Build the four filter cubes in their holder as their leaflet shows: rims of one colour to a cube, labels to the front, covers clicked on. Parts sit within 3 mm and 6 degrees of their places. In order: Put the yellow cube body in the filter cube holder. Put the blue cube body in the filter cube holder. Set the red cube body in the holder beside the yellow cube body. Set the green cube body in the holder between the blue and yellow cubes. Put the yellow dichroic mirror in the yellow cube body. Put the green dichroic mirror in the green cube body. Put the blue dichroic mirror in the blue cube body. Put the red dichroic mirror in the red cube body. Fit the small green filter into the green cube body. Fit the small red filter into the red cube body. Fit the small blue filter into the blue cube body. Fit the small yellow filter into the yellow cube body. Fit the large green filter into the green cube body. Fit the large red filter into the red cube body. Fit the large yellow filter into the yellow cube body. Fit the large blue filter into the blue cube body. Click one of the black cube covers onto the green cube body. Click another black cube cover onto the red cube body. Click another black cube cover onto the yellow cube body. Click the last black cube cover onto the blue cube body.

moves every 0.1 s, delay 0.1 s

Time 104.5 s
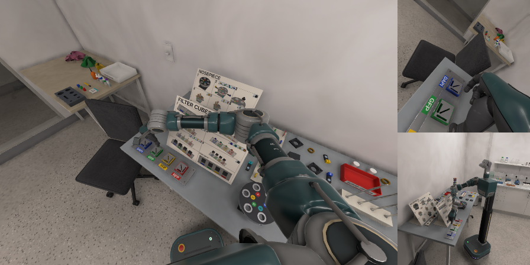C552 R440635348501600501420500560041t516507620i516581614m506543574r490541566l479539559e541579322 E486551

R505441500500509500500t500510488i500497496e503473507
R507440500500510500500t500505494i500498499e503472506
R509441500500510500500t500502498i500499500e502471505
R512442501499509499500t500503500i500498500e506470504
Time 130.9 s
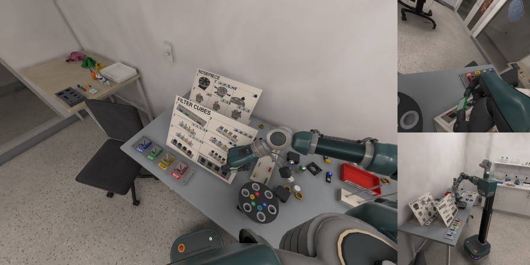C551 R527632306493600499400493499016t517525607i518567608m506545562r490543556l478542551e617557271 E486551

R447500516501519502500
R448500517502518503500
R448501518502519503500e472519542
R446500520502520503500e468530540
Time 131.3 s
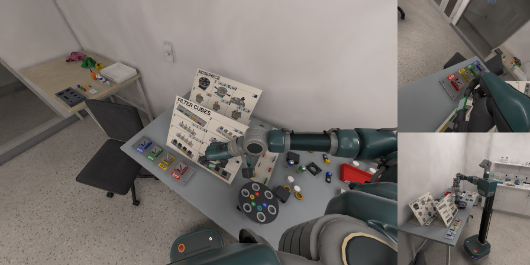C552 R507632312490600501403490524016t517525607i518567608m506545562r490543556l478542551e607560289 E486551

R444500522502521502500e461533542
R443499524502522502500
R443499525502522502500
R444500526502522502500
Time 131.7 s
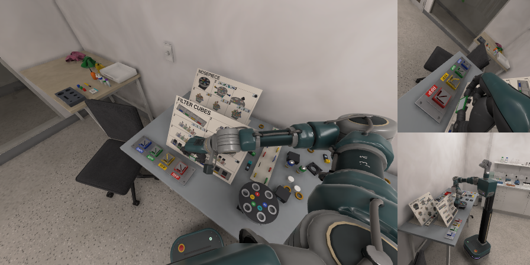C552 R486632322489599505414488550016t517525607i518567608m506545562r490543556l478542551e590572305 E486551

R445500526502522502500
R445500526502522502500e438524527
R446501526503521501500e435520523
R446503527503521500500e432518518
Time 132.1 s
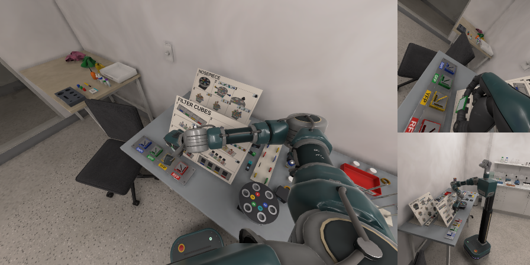C552 R466631333489599510433486573016t517525607i518567608m506545562r490543556l478542551e566582316 E486551

R448511526502521500500e433520510
R452521524502522500500e434522503
R460533519502521500500e441525495
R470542513503520500500e449528489
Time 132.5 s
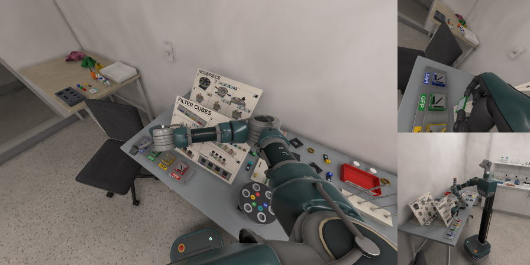C552 R447637344492599514457484589016t517525607i518567608m506545562r490543556l478542551e542590318 E486551

R481545507503518500500e461526486
R490541502502515500500
R496528500502510500500
hold
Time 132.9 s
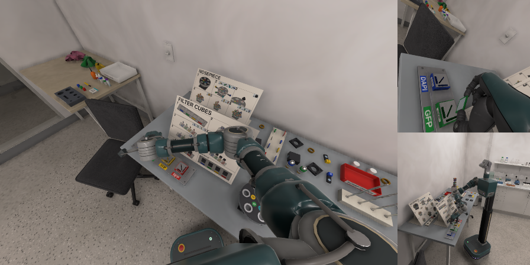C552 R441653347495598518479482596016t517525607i518567608m506545562r490543556l478542551e530599313 E486551

R500503499
hold
hold
R499505500499500502500
R500509501499499503500
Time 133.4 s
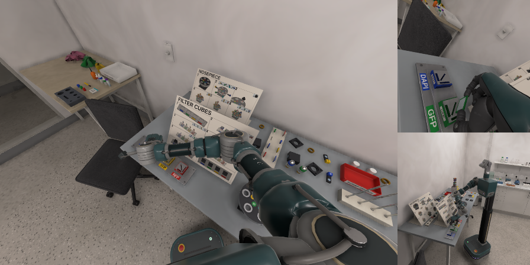C552 R440655347496598519480481596016t517525607i518567608m506545562r490543556l478542551e530599312 E486551

R501510501499500503500
R500507500
R499504499
R499503499
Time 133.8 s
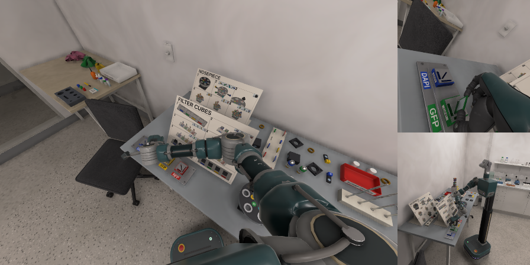C552 R440658348492598518481481596016t517525607i518567608m506545562r490543556l478542551e530601311 E486551

R499502499
R499502499
hold
hold
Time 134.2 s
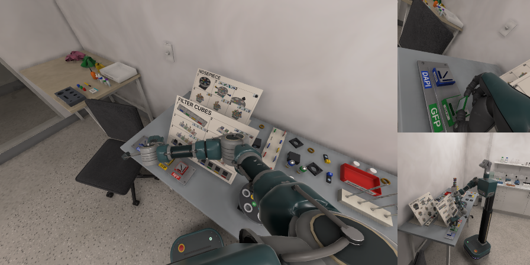C552 R440659348492598518481481596016t517525607i518567608m506545562r490543556l478542551e530601311 E486551

hold
R500500497
R501500496
R501501497497500499500
R499501499493499498500
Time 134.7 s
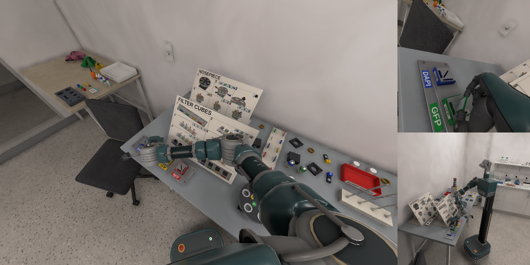C552 R441659347492598518481481596016t517525607i517567608m506545562r490543556l478542551e531602311 E486551

R498502500490499498500
R498503501489500498500
R499503501491500498500e494494503
R498503501493500498500
